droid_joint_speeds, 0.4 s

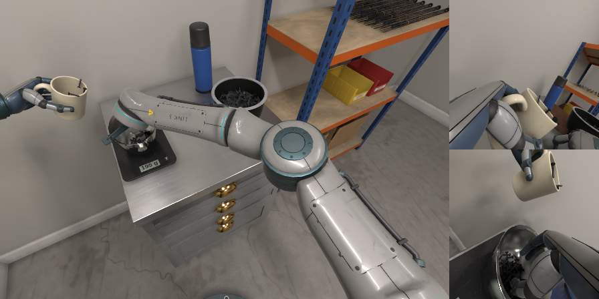R joints 98 -17 76 53 59 55 -157, 588 283 85, 18 -1 -98, 73 67 12, 44, tips 15 18 122, 24 77 123, 6 77 123, -9 31 78, -18 32 70. L joints 62 81 122 69 -13 -61 11, 609 441 200, 23 -86 -45, -97 -20 -11, 69, tips 16 -4 124, 21 -90 122, 4 -86 123, -13 -86 120, -28 -85 106. Torso joints 780. Camera 127 2 571, 64 2 -77, 3 -100 0

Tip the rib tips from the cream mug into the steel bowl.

[-0.08, -0.07, -0.05, -0.09, -0.01, -0.04, -0.01, 0.53, 0.000, 0.000, 0.000, 0.000, 0.000, 0.000, 0.000, 0.000, 0.000, 0.000, 0.000, 0.000, 0.000, 0.000, 0.000, 0.00, 0.00, 0.00, 0.00, 0.00, 0.00, 0.00, 0.42, 0.000, 0.000, 0.000, 0.000, 0.000, 0.000, 0.000, 0.000, 0.000, 0.000, 0.000, 0.000, 0.000, 0.000, 0.000, 0.000]
